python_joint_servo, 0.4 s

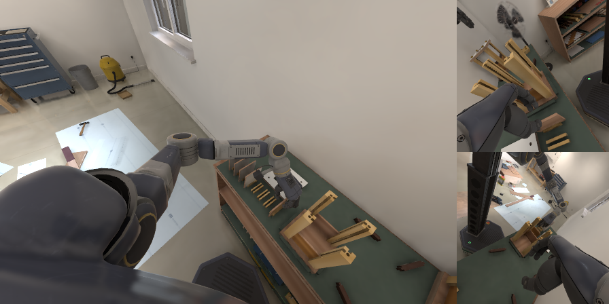R joints 101 97 -82 73 131 -109 -99, 282 -504 387, -1 0 -100, 15 99 0, 44, tips 15 17 124, 24 76 125, 6 76 125, -10 40 66, -21 39 59. L joints 15 65 -87 73 98 -68 -66, 415 -63 164, -1 1 -100, 44 90 0, 23, tips 14 -28 125, 23 -65 126, 7 -66 125, -10 -41 66, -21 -39 59. Torso joints 676. Base. Camera 104 30 753, 59 27 -76, 41 -91 0
right.servo_j([1.758, 1.688, -1.435, 1.273, 2.285, -1.895, -1.726])
right.gripper.move(0.044)
right.move_thumb(0.015, 0.017, 0.124)
right.move_index(0.024, 0.076, 0.125)
right.move_middle(0.006, 0.076, 0.125)
right.move_ring(-0.010, 0.040, 0.066)
right.move_little(-0.021, 0.039, 0.059)
left.servo_j([0.255, 1.129, -1.516, 1.271, 1.718, -1.184, -1.147])
left.gripper.move(0.023)
left.move_thumb(0.014, -0.028, 0.125)
left.move_index(0.023, -0.065, 0.126)
left.move_middle(0.007, -0.066, 0.125)
left.move_ring(-0.010, -0.041, 0.066)
left.move_little(-0.021, -0.039, 0.059)
torso.move(0.676)
base.move(0.000, 0.000, 0.000)

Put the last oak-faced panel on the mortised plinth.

right.servo_j([1.759, 1.688, -1.435, 1.273, 2.285, -1.895, -1.725])
left.servo_j([0.227, 1.070, -1.538, 1.175, 1.710, -1.178, -1.292])
left.move_thumb(0.015, -0.028, 0.125)
